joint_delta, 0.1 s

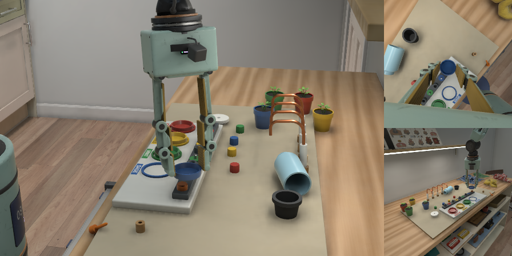R joints 29 17 130 -15 28 65, 501 -309 965, 3 -16 -99, -99 -15 -1, 54. Torso joints 31. Base. Camera 347 -1257 1412, 16 91 -37, 98 -17 -1

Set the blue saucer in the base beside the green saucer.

R463479539510496529494 B500500500
